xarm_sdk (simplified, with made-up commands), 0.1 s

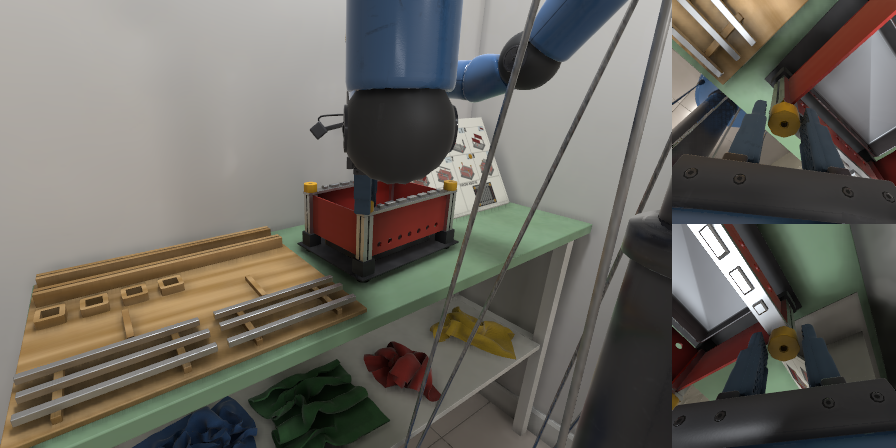R 601 -45 159, 0 0 -100, 100 1 0, 37. L 339 134 158, 0 0 -100, 82 -58 0, 37. Base. Camera -263 379 362, 89 -28 -35, -30 -95 0
right.set_servo_cartesian([600.7, -45.1, 159.0, 179.9, 0.2, 90.4])
right.set_gripper_position(338)
left.set_servo_cartesian([339.1, 134.5, 158.3, -180.0, -0.1, 54.9])
left.set_gripper_position(332)
base.move(0.0, 0.0, 0.0)

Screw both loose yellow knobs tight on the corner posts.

right.set_servo_cartesian([600.7, -45.0, 159.0, 179.9, 0.2, 116.5])
left.set_servo_cartesian([339.3, 134.5, 157.8, -180.0, -0.1, 81.3])
base.move(0.0, -0.1, 0.0)
